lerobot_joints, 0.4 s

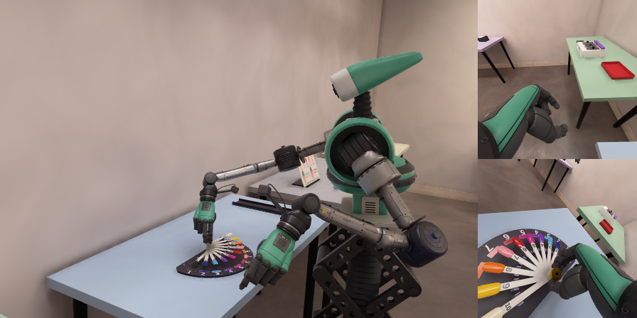R joints 68 3 -75 40 99 -66 -76, 534 57 71, -1 -1 -100, -19 98 -1, 20, tips 15 29 124, 24 64 125, 7 65 125, -10 40 62, -21 39 56. L joints -39 22 58 135 24 -74 84, 261 583 219, 54 1 -84, 5 -100 2, 21, tips 15 -22 124, 15 -72 125, 7 -44 74, -9 -40 66, -21 -39 60. Torso joints 291. Base. Camera 64 1428 677, 25 -95 -20, -96 -27 4
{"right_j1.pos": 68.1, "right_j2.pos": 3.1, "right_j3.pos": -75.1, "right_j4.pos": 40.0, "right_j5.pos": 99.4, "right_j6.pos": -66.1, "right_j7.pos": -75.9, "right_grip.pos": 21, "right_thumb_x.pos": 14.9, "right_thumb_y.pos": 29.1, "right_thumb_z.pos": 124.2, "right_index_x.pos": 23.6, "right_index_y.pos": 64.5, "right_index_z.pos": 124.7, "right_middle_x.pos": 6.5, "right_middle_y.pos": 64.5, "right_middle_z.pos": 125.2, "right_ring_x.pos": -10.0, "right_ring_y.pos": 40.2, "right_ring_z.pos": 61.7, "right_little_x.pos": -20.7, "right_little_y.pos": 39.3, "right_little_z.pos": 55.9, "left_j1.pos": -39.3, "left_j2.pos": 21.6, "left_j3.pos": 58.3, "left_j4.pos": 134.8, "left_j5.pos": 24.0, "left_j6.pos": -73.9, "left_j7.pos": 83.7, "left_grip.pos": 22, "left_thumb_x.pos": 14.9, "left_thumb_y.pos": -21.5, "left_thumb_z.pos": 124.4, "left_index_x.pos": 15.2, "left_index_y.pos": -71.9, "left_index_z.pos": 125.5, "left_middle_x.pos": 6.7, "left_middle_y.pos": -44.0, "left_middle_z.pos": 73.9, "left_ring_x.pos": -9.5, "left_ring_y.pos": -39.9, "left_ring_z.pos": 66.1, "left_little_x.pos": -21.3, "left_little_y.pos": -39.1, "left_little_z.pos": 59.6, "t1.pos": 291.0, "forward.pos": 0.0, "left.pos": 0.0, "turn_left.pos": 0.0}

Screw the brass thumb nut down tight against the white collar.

{"right_j1.pos": 66.3, "right_j2.pos": 17.0, "right_j3.pos": -82.4, "right_j4.pos": 67.8, "right_j5.pos": 79.6, "right_j6.pos": -44.6, "right_j7.pos": -23.1, "right_grip.pos": 6, "right_thumb_x.pos": 15.9, "right_thumb_y.pos": 40.1, "right_thumb_z.pos": 122.2, "right_index_x.pos": 23.6, "right_index_y.pos": 62.5, "right_index_z.pos": 124.7, "right_middle_x.pos": 5.6, "right_middle_y.pos": 59.4, "right_middle_z.pos": 123.6, "right_ring_x.pos": -9.9, "right_ring_y.pos": 41.0, "right_ring_z.pos": 57.3, "right_little_x.pos": -20.5, "right_little_y.pos": 39.0, "right_little_z.pos": 53.1, "left_j1.pos": -39.3, "left_j2.pos": 21.5, "left_j3.pos": 58.1, "left_j4.pos": 134.7, "left_j5.pos": 23.9, "left_j6.pos": -73.7, "left_j7.pos": 83.7, "left_grip.pos": 23, "left_thumb_x.pos": 15.0, "left_thumb_y.pos": -21.4, "left_thumb_z.pos": 124.4, "left_index_x.pos": 15.2, "left_index_y.pos": -71.8, "left_index_z.pos": 125.5, "left_middle_x.pos": 6.7, "left_middle_y.pos": -44.0, "left_middle_z.pos": 74.1, "left_ring_x.pos": -9.5, "left_ring_y.pos": -39.9, "left_ring_z.pos": 66.3, "left_little_x.pos": -21.1, "left_little_y.pos": -39.2, "left_little_z.pos": 59.7, "t1.pos": 292.1, "forward.pos": -0.1, "left.pos": 0.1, "turn_left.pos": 0.0}
